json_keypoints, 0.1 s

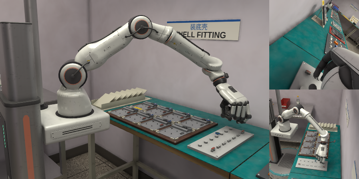R 689 -408 45, 0 1 -100, 3 -100 -1, 10, tips 25 44 154, 25 89 156, 9 61 105, -14 57 94, -31 56 85. Base. Camera -341 -998 456, 58 78 -23, 81 -59 2
{"arm": {"points": [689.2, -408.9, 165.0, 688.4, -393.2, 45.2, 689.4, -422.8, 44.9], "thumb": [24.6, 44.0, 154.2], "index": [25.0, 88.5, 156.4], "middle": [9.2, 61.5, 104.9], "ring": [-13.9, 56.9, 93.8], "little": [-30.5, 55.8, 84.6]}, "base": [0.0, 0.0, 0.000]}

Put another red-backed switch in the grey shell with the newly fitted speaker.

{"arm": {"points": [692.9, -444.2, 155.7, 692.7, -429.5, 35.7, 693.2, -459.2, 35.7], "index": [24.9, 88.6, 156.3], "middle": [9.1, 61.5, 105.0], "ring": [-13.9, 56.9, 93.9], "little": [-30.4, 55.7, 83.9]}, "base": [-0.1, 0.0, 0.000]}
